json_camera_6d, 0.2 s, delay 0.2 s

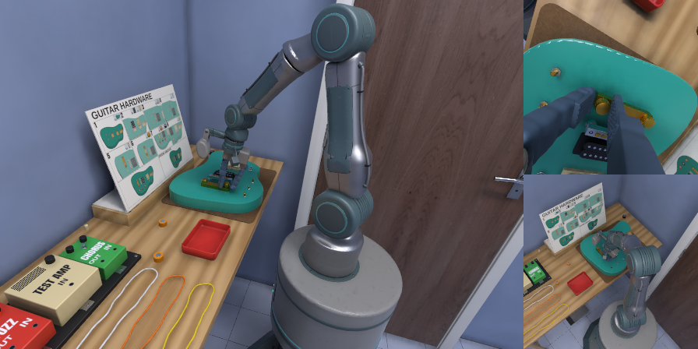R -132 32 984, -27 84 47, -96 -28 -7, 24. Base. Camera 575, 9 -88 -47
{"arm": {"position": [-0.132, 0.032, 0.984], "rotation": [-0.073, 0.468, -0.881, -0.959, -0.276, -0.067], "gripper": 0.024}, "base": [0.000, 0.000, 0.000]}

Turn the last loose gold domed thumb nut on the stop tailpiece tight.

{"arm": {"position": [-0.140, 0.032, 0.983], "rotation": [-0.074, 0.466, -0.882, -0.959, -0.275, -0.065], "gripper": 0.024}, "base": [0.000, 0.000, 0.000]}
